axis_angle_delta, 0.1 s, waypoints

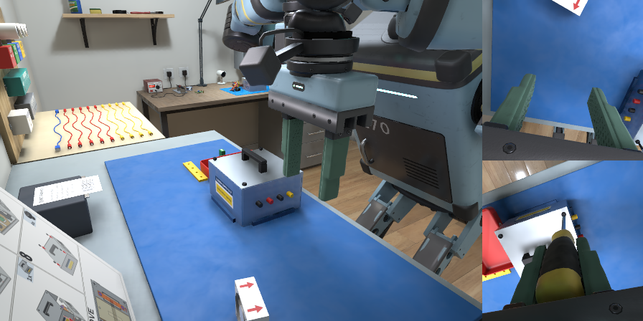R 426 27 247, -3 0 -100, 9 100 0, 29. L 561 224 202, 0 -1 -100, 1 -100 1, 55. Base. Camera 779 472 365, -42 -81 -40, -88 47 -1

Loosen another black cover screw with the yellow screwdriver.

right position: 0.0 0.1 0.0; rotation: 0.00 0.01 -1.00 54.9; gripper: 0.0
left position: 0.0 0.0 0.0; rotation: -0.11 -0.53 0.84 0.3
base: 0.0 0.0 0.0
